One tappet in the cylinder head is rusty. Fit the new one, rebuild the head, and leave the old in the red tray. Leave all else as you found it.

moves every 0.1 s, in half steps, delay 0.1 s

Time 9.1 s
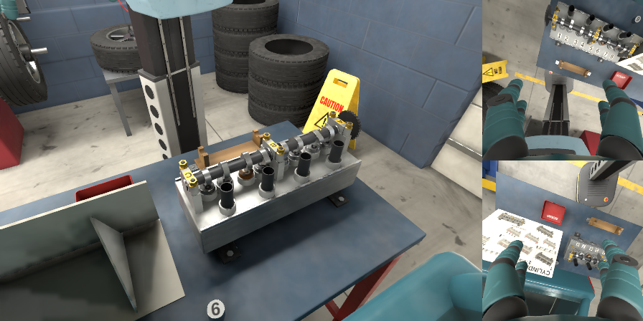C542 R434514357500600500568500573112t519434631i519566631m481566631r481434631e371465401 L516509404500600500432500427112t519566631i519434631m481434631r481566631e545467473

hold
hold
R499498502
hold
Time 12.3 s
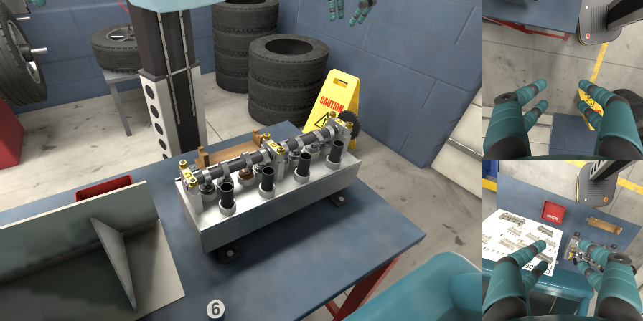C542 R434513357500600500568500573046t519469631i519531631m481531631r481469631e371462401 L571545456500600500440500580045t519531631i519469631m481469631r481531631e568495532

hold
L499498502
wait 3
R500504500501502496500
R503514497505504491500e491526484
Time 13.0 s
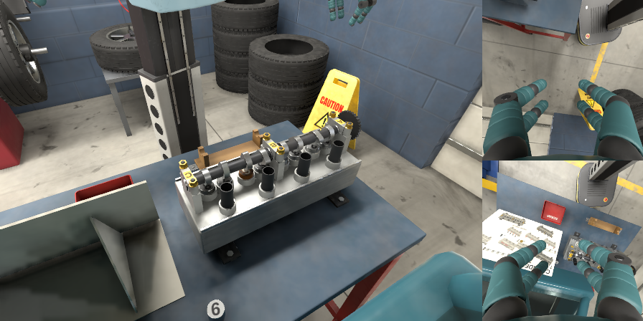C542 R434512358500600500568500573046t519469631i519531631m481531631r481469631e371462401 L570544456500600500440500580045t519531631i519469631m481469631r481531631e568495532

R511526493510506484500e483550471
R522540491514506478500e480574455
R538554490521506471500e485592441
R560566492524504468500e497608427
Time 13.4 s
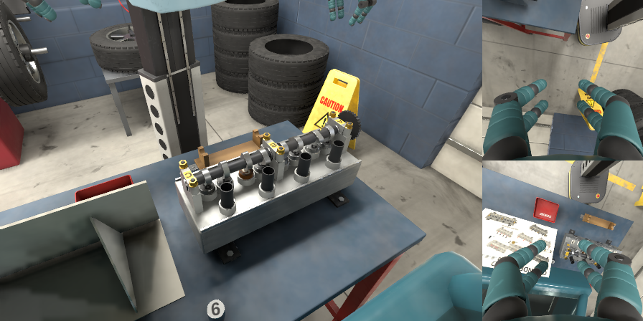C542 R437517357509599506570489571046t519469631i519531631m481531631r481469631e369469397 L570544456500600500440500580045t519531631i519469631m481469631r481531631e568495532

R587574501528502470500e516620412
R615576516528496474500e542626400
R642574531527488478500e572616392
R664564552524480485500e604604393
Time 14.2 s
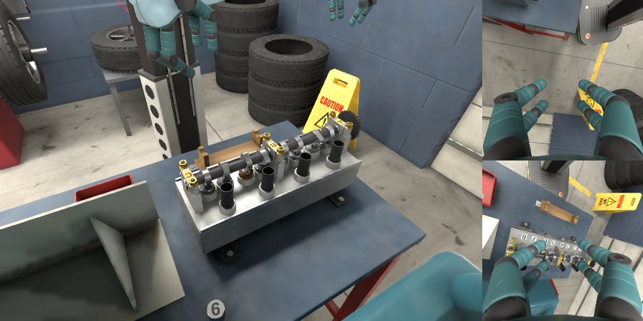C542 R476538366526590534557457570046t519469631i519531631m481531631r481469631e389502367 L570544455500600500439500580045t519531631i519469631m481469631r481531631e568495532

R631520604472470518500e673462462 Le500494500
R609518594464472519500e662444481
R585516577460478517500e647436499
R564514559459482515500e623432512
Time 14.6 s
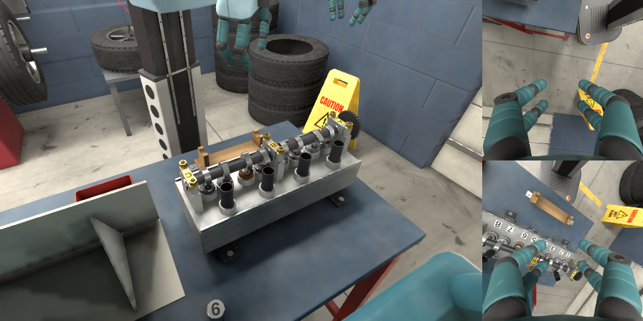C542 R501542384509596525546474585046t519469631i519531631m481531631r481469631e418499358 L571545456500600500439500580045t519531631i519469631m481469631r481531631e568494532

R547512540462486512500e597436520
R531508526468490508500e574450520
R521506514475494504500e551462518
hold
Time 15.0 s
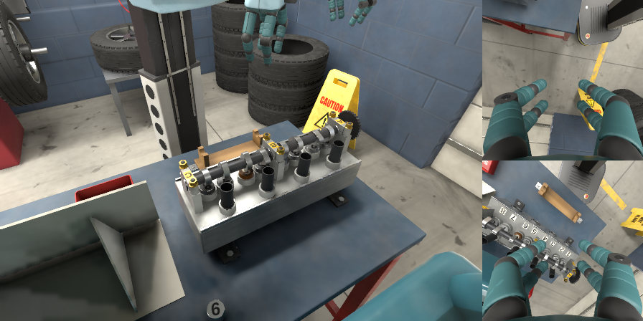C542 R509544390500600505540496592046t519469631i519531631m481531631r481469631e436488361 L571544456500600500439500580045t519531631i519469631m481469631r481531631e568495532

R503500503494498500500
hold
hold
hold
hold
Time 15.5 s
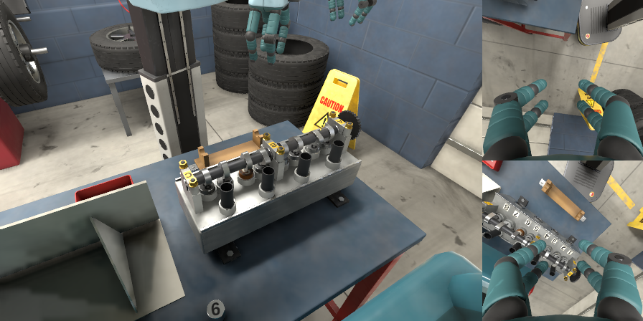C542 R510545390500600500539500592046t519469631i519531631m481531631r481469631e439486362 L571544456500600500440500580045t519531631i519469631m481469631r481531631e568494532

R496500501
R496500499
hold
R496500499
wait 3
B502498496
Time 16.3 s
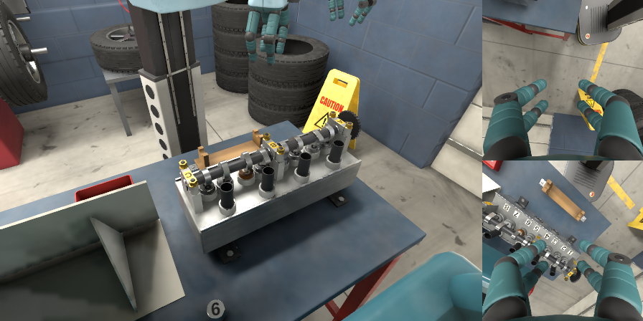C542 R510545390500600500539500592046t519469631i519531631m481531631r481469631e439486362 L571544456500600500440500580045t519531631i519469631m481469631r481531631e568494532

B508493484
B516485467
L497500491502500501500 B522477451
B527472439
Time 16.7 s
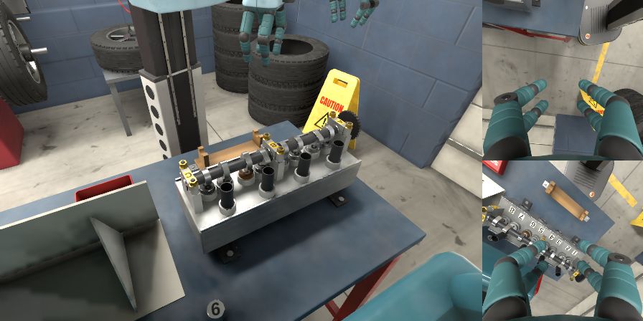C542 R506544385500600500543500590046t519469631i519531631m481531631r481469631e433486358 L570544447500600499443501582045t519531631i519469631m481469631r481531631e571494522

B530469434
R496498501500500500500 B530469434
B527472440
B522478451
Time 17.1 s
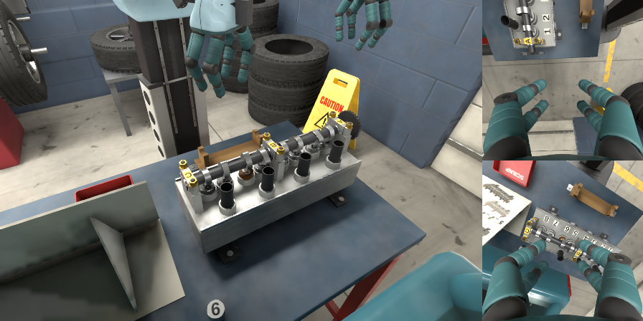C542 R486545355500600501559499581046t519469631i519531631m481531631r481469631e410486346 L560545405500600501460499592045t519531631i519469631m481469631r481531631e576494481

B516485466
B508492483
hold
hold
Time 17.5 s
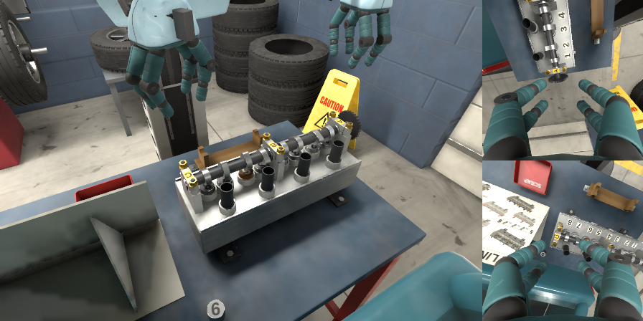C542 R472545343500600500567499574046t519469631i519531631m481531631r481469631e396486341 L551544385500600501470499595045t519531631i519469631m481469631r481531631e575494458

hold
hold
hold
hold
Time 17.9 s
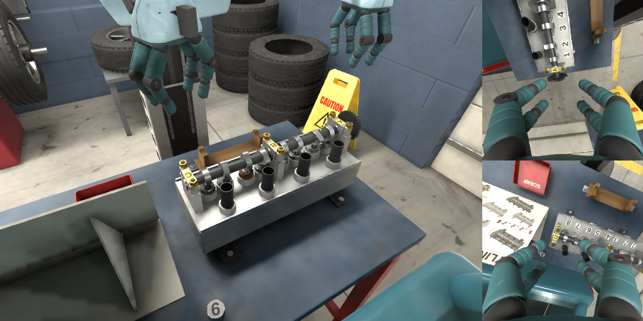C542 R473544344500600500567500574046t519469631i519531631m481531631r481469631e396486341 L552544386500600500470500595045t519531631i519469631m481469631r481531631e575494458

hold
hold
E501500
E514503
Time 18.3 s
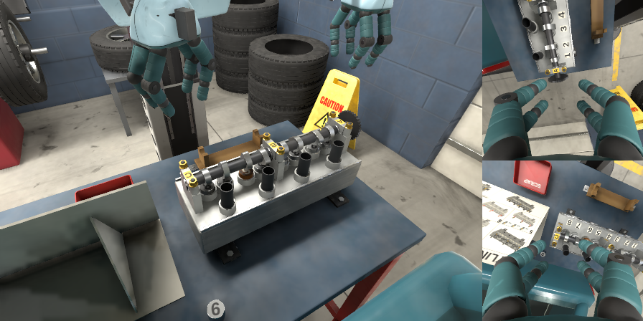C542 R473545343500600500567500574046t519469631i519531631m481531631r481469631e396486341 L552545385500600500470499595045t519531631i519469631m481469631r481531631e575494458

E541509
E574516
E599522
E606523
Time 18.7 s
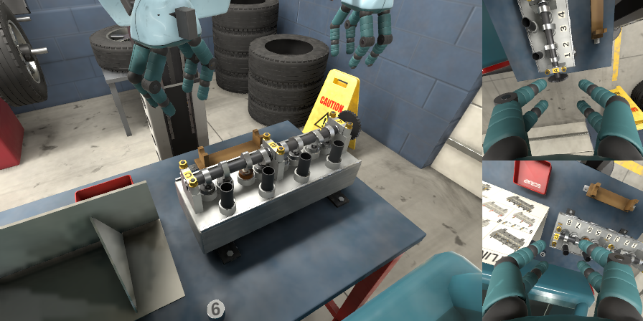C542 R473545343500600500567500574046t519469631i519531631m481531631r481469631e396486341 L552545385500600500470499595045t519531631i519469631m481469631r481531631e575495458

E592520
E561513
hold
hold
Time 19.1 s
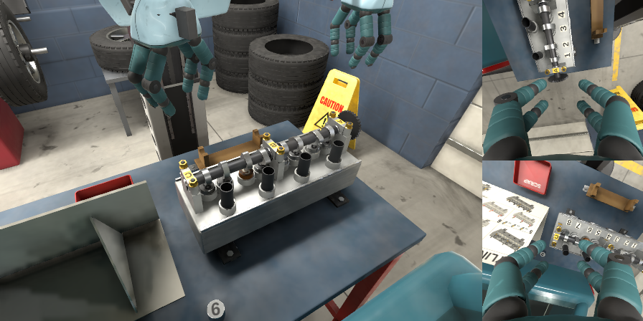C542 R473545343500600500567500574046t519469631i519531631m481531631r481469631e396486341 L552545385500600500470500595045t519531631i519469631m481469631r481531631e575494458

hold
hold
hold
hold
R493508503506510506500t500504500i500495500m500495500r500505500 L496496499498488503500t500495500i500505500m500505500r500495500
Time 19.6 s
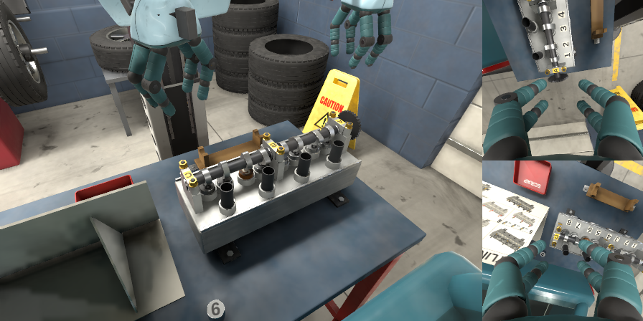C542 R473545343500600500567500574046t519469631i519531631m481531631r481469631e396486341 L552545385500600500470500595045t519531631i519469631m481469631r481531631e575494458

R488524507511520512500t500512500i500488500m500488500r500512500 L494500498496474509500t500488500i500512500m500512500r500488500
R482564510521534519500i500488500m500488500r500512500 L489532495491452518500i500512500m500512500r500488500
R478604512528542523500t500504500i500493499m500493499r500507499 L487570494486434525500t500495498i500508498m500508498r500492498
R476628511531544523500t500514495i500477491m500477491r500523491 L484604492480420527500t500485494i500523491m500523491r500477491
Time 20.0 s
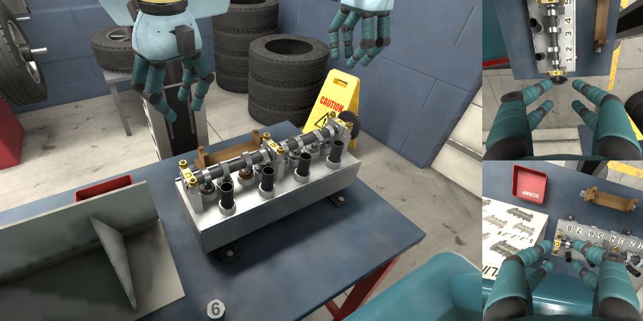C542 R471551344493599508576500565026t519479631i519521631m481521631r481479631e398487340 L551547384494600497454500589025t519520631i519479631m481479631r481521631e575495459

R478630512526538519500t500505498i500491497m500491497r500509497 L484620492475416527500t500495499i500507498m500507498r500493498
R483606508518526512500t500514495i500481492m500481492r500519492 L484616495476428522500t500489497i500516494m500516494r500485495
R488578507510516507500t500495503i500509504m500509504r500491504 L486604500480448516500t500506503i500491504m500491504r500509504
R492548504 L489580502487468508500i500490504m500490504
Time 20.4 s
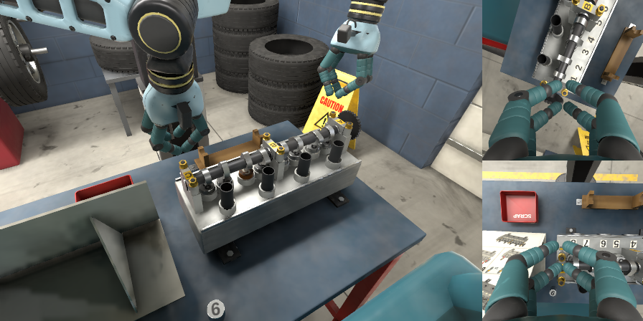C542 R468570346486596524587500549000t519490627i519505626m481506626r481494626e401498339 L549565382485597481421500561001t519510628i519493626m481493627r481508627e575502466

R495528504i500513505 L493558503
R497514501m500506502r500494502 L496536502
R497506501 L497522501
hold
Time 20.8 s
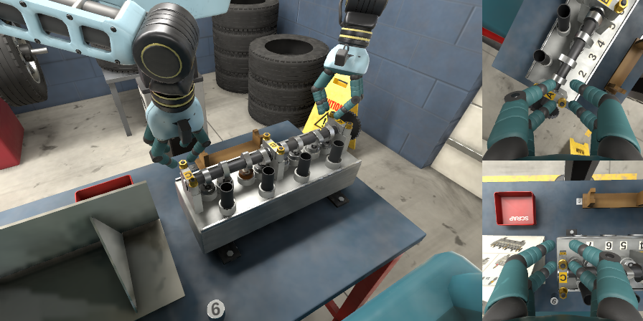C542 R468575346486596526588500547020t519482631i519517631m481517631r481483631e402501339 L548575382485596476415500553019t519518631i519482631m481482631r481517631e575505468

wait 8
L497498501
hold
hold
R499498502500498500500t500505500i500496500m500495500r500505500 Lt500496500i500505500m500505500r500496500
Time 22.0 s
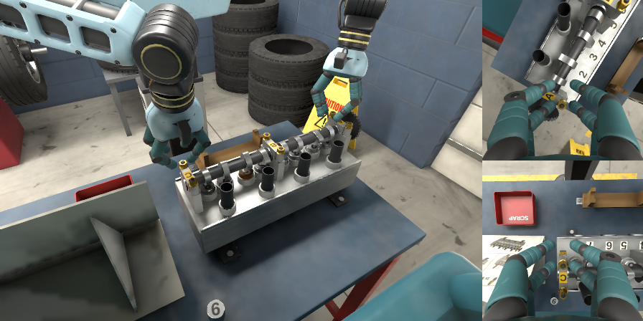C542 R468575346486596526588500547020t519482631i519518631m481518631r481482631e402501339 L548576382485596475415500553020t519518631i519482631m481482631r481518631e575505468

R500498500 L499500502500498500500
R500498500500496500500t500505500i500496500m500495500r500505500 Lt500496500i500505500m500505500
Rt500505500i500496500m500495500r500505500 Lt500496500i500505500m500505500r500496500
R497500501i500496500r500501500 L499498502500498500500t500496500m500501500r500496500
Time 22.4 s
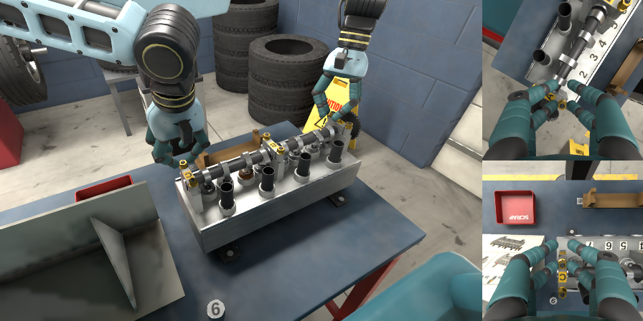C542 R468575346486596526588500548011t519487631i519514631m481513631r481486631e402501339 L548576382485596475415500552011t519514631i519487631m481486631r481514631e575505468

R497500501500498500500t500502499i500497499m500496498r500504498 Lt500501500i500501500m500501500r500500501
R496500502500496500500t500505497i500491496m500489495r500511495 L499498502500496500500t500497499i500506498m500508497r500494498
R497500501500492500500t500509495i500486493m500483492r500518492 L499498502500492500500t500493496i500513494m500516493r500486494
R496500499500482500500t500510495i500484492m500481490r500520490 L500500500499482502500t500487494i500520489m500523488r500478489
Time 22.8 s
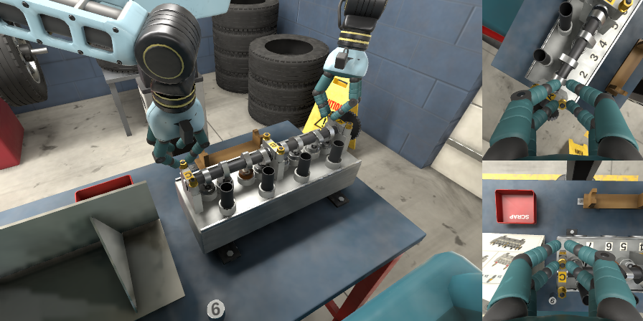C542 R468575346485596525587500549000t519492629i519508629m481512631r481488631e402501339 L548576382485596475414500551003t519511630i519491630m481487631r481513631e575505468

R494500498500470500500t500509496i500486493m500479489r500522489 L500498500497470501500t500489494i500517490m500523488r500478488
R492500497500448500500t500503499i500495498m500487494r500513494 L502498501494454501500t500493497i500511494m500519490r500482491
R491500496500430500500t500495502i500506502m500498500r500502500 L504498501491440503500t500501500i500501499m500510496r500492496
R492504495500412500500t500497501i500504501m500501501r500499501 L506498502486428503500t500505502i500495502m500504499r500499499e498496518
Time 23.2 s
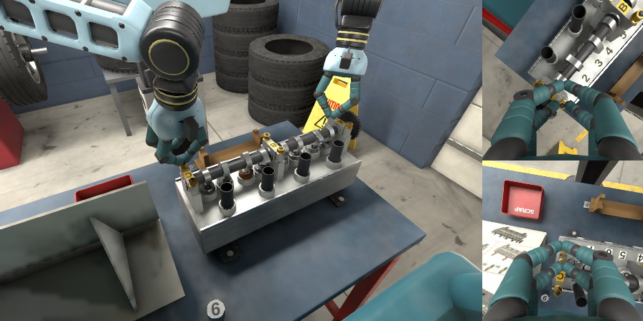C542 R467575346481596522576500565000t519493629i519506628m481507628r481493628e404501339 L549576382490595471406500535000t519507628i519496628m481488631r481511630e575505469

R491504492500398500500i500503501 L507498504484418502500i500495501r500498499
R492504490500384500500t500504499i500494498m500494498r500506498 L506496506483406501500i500496501
R494504487500372500500t500505498i500492497m500492497r500508497e525486502 L506496506481396497500t500495498i500506497m500513494r500489495
R497504486499362502500t500506497i500491496m500491496r500509496e518482502 L504496508478384493500t500489495i500515492m500522489r500480491
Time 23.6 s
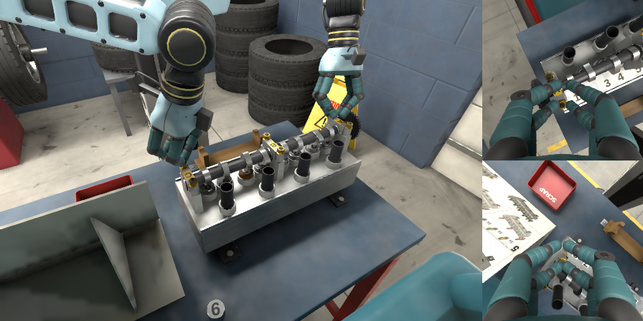C542 R466575344474596510537500593000t519491629i519508629m481507629r481493629e407500339 L550576382502593463400501496004t519512630i519492629m481487631r481513630e575505472

R500504486499354502500t500503499i500496499m500494498r500506498e511478502 L503496509478372490500t500488494i500517491m500524487r500478489
R503504485499350502500t500497501i500504501m500501500r500499500 L503496509482362488500t500493497i500510495m500520491r500482492
R507504486501348503500 L502496508488356490500t500501500i500500501m500510496r500492497
R510504488501348503500t500498501i500503501m500501501r500500501 L501496510494352491500t500505502i500494503m500504499r500498500e483530365
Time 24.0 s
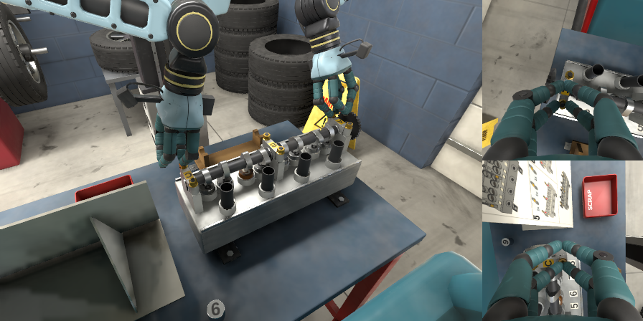C542 R466575341476596485450501587000t519492629i519507629m481507629r481493629e408496339 L553575383536588468432500426000t519508628i519496627m481488631r481512630e575508465

R513504492499348502500t500504499i500494498m500493498r500507498 L498498511497350493500i500494502r500498499
R513504494500348500500t500511495i500484492m500485493r500515493 L495498511501350498500e471522388
R514504497500348500500t500512494i500483491m500482491r500517491 L495500511501350503500t500495498i500506497m500513494r500489495e473494403
R515506503500348500500t500507496i500489494m500486493r500513493 L494498513498350511500t500489495i500516492m500521490r500480491e482476433
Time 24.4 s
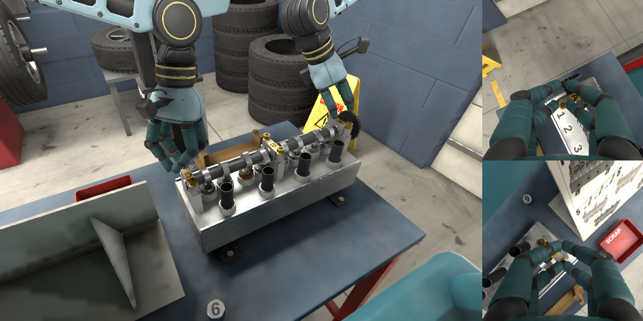C542 R469574339494596472402500520000t519494629i519505628m481507629r481494629e404493339 L553575386550587504510500400005t519512630i519491629m481487631r481513630e572513445

R514504504498346499500t500499500i500500499m500495498r500504498 L492498512492350516500t500488494i500518490m500523487r500478489e492482468
R513504509498346499500t500496502i500505502m500500501r500499501 L490498512485350516500t500494497i500510495m500519491r500482492e502496504
R511504512498348499500 L488500511480352516500t500501501i500499500m500509496r500491497e508506524
R509504515499348497500t500498501 L486500510476352511500t500505502i500494502m500503499r500497499
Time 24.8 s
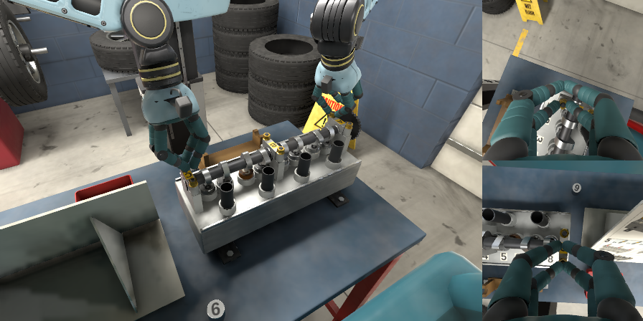C542 R472574339517596478421500439000t519491630i519508628m481507629r481494629e395491340 L552575389525591533581499441000t519508628i519496627m481489630r481513630e570511438

R506506516499348497500t500504498i500494497m500493497r500507497 L484500506477352506500i500494502
R502506518499348497500t500510494i500485492m500485492r500514492 L483500503482352502500t500501500i500499500m500507497r500492497
R498506518499348497500t500511495i500484492m500484492r500515492 L484498499490352501500t500493497i500510496m500516493r500483493
R495506518501348498500t500505498i500492496m500488494r500512494 L484498495497350501500t500487494i500518491m500522488r500476488
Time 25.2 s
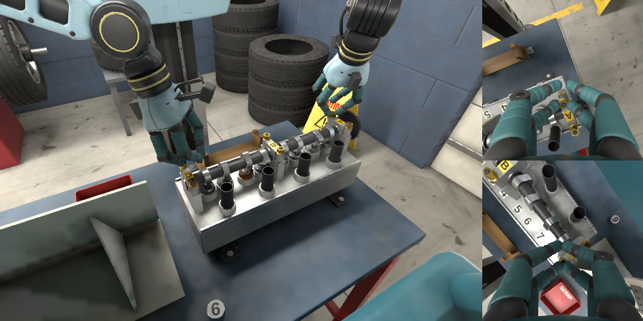C542 R474574342528596498494500400000t519494628i519505627m481507629r481494629e388491341 L549576390494596529598499521003t519511629i519492628m481489631r481514631e572512445

R492506516501348498500t500498501i500502501m500497499r500502499e513522494 L486498493499358502500
R488506514504348498500t500496502i500505502m500500501r500499501e532522492 L487498494500398500500t500494497i500509495m500518491r500481491
R487506513504354498500e542520491 L492498497500444500500t500501500i500499500m500508496r500491496
R489504510504394498500t500501500i500499500m500497499r500503499 L496500499502478501500t500505502i500493503m500502499r500497499
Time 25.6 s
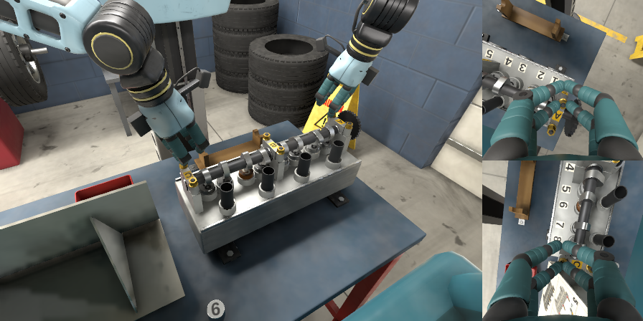C542 R472574345520596520571500429001t519491630i519508629m481507629r481493629e389494341 L547576388477596517560500580000t519508628i519496627m481489630r481513630e574513452

R491506506502440497500t500508496i500489495m500489494r500512494 Lm500503499
R495506504501476498500t500512494i500483491m500483491r500518491 Lt500501500i500499500m500507497r500493497
Rt500509495i500486492m500484491r500517491 Lt500493497i500510495m500516493r500484493
Rt500502499i500496498m500492496r500509496 Lt500487494i500518490m500523488r500477489
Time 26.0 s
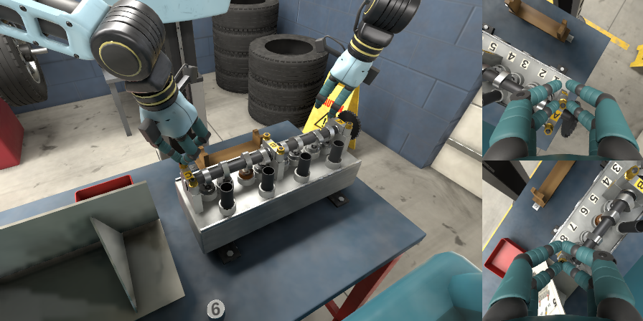C542 R471574346512596526591500458000t519494628i519505627m481506629r481493629e393496340 L547576388476596517556500583003t519511629i519492629m481488630r481513630e574513453

Rt500496502i500505502m500501501r500500501
Ri500506502 Lt500495498i500508496m500517492r500483492
Rr500499501 Lt500498499i500504498m500514494r500486494
Rt500496501i500505502m500504501r500496501 Lt500503501i500498501m500508497r500492497
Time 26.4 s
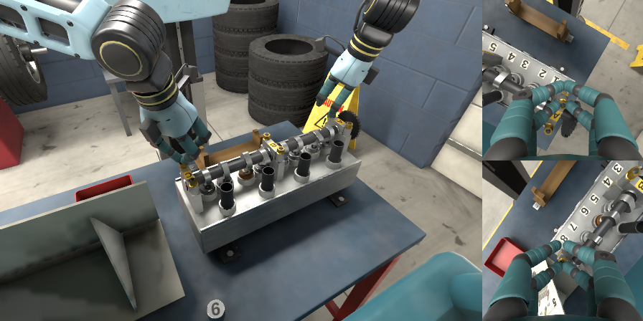C542 R471574346512596526591500459002t519491630i519509629m481506629r481493629e393496340 L547576388476596517556500583000t519508628i519496627m481489630r481512630e574513453

Rt500493501i500507502m500509502r500491502 L497500501500502500500t500509502i500489503m500498499r500501499
Rt500491501i500508502m500512502r500489502 Lt500512503i500484504m500493501r500505501
R498504503501502498500m500513503r500488503 L496498502t500509502m500493501r500506501
R498500503501506498500t500497500r500486503 L496494502498504499500i500492502m500494501r500505501
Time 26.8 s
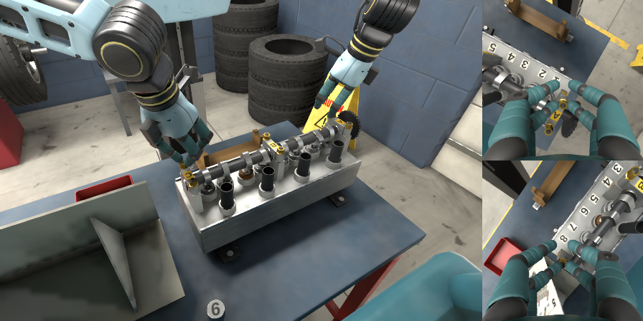C542 R472574346512596526591500459015t519484631i519515631m481512630r481492628e393496340 L547576388476596517556500583011t519515630i519488629m481487630r481515630e574513453

R499496502500512500500m500503500r500488503 L498492503498512499500r500502501
R500490500500528500500r500496501 L501488503500528500500m500499500
R503488499500552500500r500501500 L504488505500552500500t500499500
R505488496500586500500 L507488507500586500500i500501500
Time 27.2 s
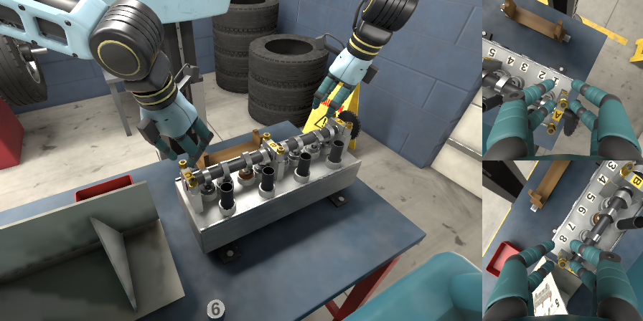C542 R472574346514596525587500450021t519481631i519518631m481519631r481479632e392495340 L547574388477596519564500577023t519520631i519481631m481481631r481519632e574513453

R507492490500614500500r500503500 L509490508500614500500
R505494489501632498500e477474506 L512494508504632501500t500499500e494492458
R504496486501638498500r500501500 L513496506507638500500r500500499e490492453
R502498487501640498500 L513496502516640498500e487490446
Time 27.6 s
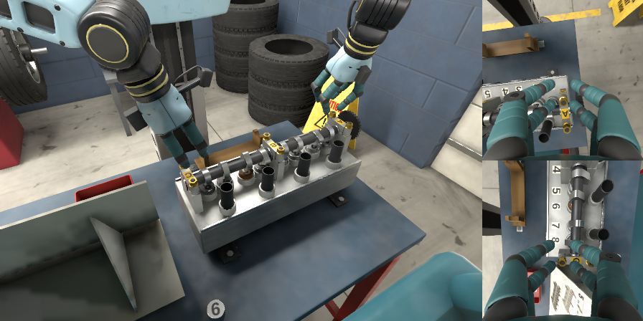C542 R473573344526596512541500409021t519481631i519518631m481519631r481482631e388493341 L549573389492596529597501525021t519519631i519481631m481481631r481518632e573512448

R500498488500642500500 L512496496520640494500e486488445
R496500488498642499500 L510496492524642489500e486476445
R493500488498642499500 L507496490524642485500e487472453
R490498489498642499500 L505496489520642480500e492470468
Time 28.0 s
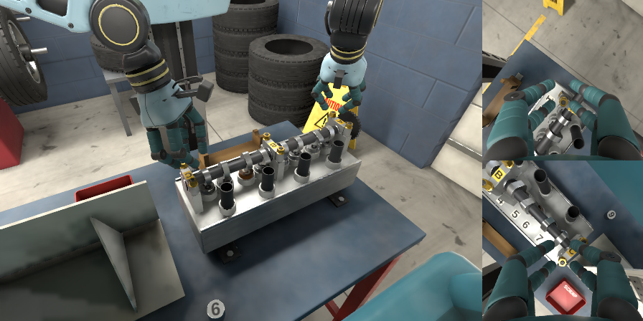C542 R473573341526596490464500407021t519481631i519518631m481519631r481482631e389488342 L552573389521592534586500448020t519518631i519482631m481481631r481518631e571510440

R488498490498642499500 L502496489516640479500e499474490
R487498494498642499500 L501498491508640484500e508476517
R486498496498642499500 L500498493504640491500
R486498500498642499500 L497498493502640497500
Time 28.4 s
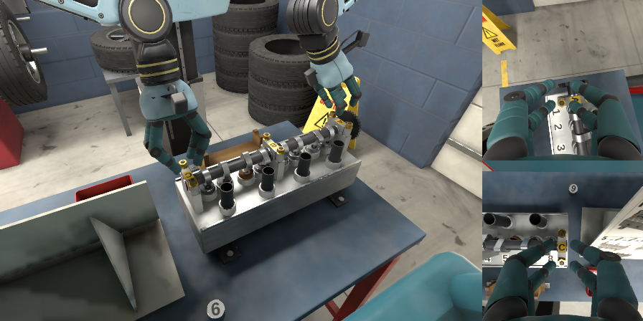C542 R471573339511596474408500460021t519481631i519518631m481519631r481482631e395487341 L553572386550586511523500403020t519518631i519482631m481481631r481518631e571505437

R483498503499644502500 L497498493500642500500
R484500506499642502500 L494500494502642504500
R485500509499642502500 L493500493504642508500
R485500512499642502500 L491500492511642509500
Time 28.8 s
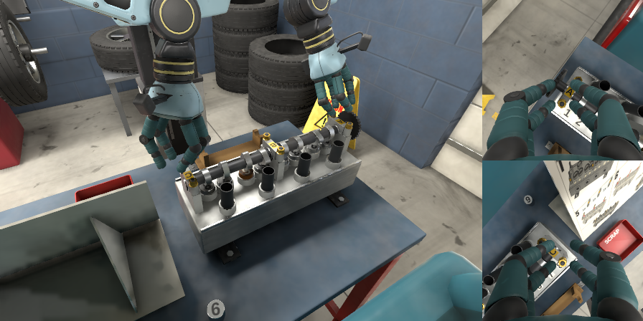C542 R468573339492596473404500529021t519481631i519518631m481519631r481482631e404490340 L553573384545586478455501411020t519518631i519482631m481481631r481518631e575502452

R487500513499642502500 L491498492516642513500
R489500517500642500500e522518500 L490498493519640510500
R493500514500642500500e514516500 L488498492522640507500
R495500516500640500500e503510499 L486498493522640503500
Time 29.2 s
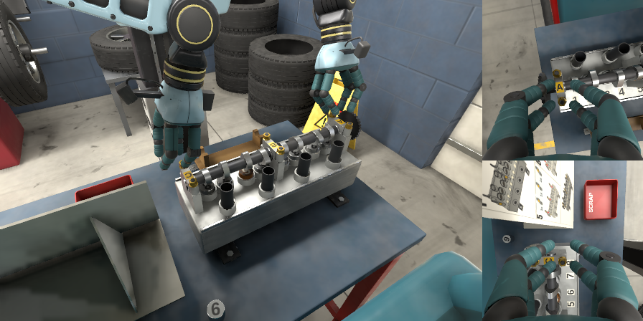C542 R466573341473596490464500593021t519481631i519518631m481519631r481482631e409493340 L550573383510592462402502480020t519518631i519482631m481481631r481518631e575501470

R496500517500640500500 L483500496521640502500
R501502517500640500500 L483502501514642500500
R502506516500636500500 L484504506507638500500
R504512512500624500500 L486508510502624501500
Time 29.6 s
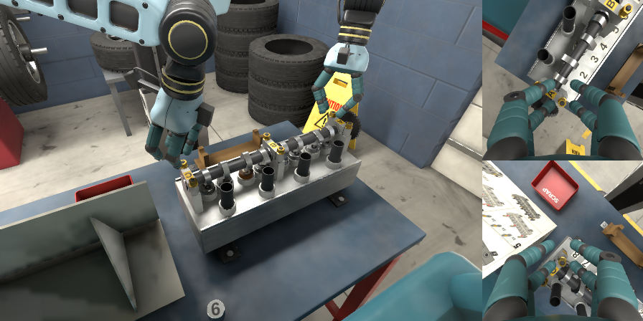C542 R466573344474596512541500591021t519481631i519518631m481519631r481482631e408495340 L548574382484596476417500556020t519518631i519482631m481481631r481518631e575500468

R505514511502602501500 L489510510499602502500e503500466
R503510507500572500500 L493510507499570502500e501500472
R502506504500542500500 L495506504500542500500e502498479
R499502502500520500500 L498502503500522500500
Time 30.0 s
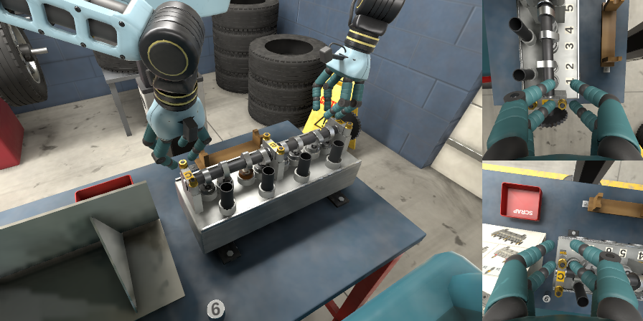C542 R467575346483596524583500556021t519481631i519518631m481519631r481482631e405497339 L546576384473596488458500591020t519518631i519482631m481481631r481518631e576500463

R499500502 L498500503
hold
hold
hold
R497500501500494500500t500505500i500494500m500496500r500506500 Lt500496500i500505500m500505500r500496500
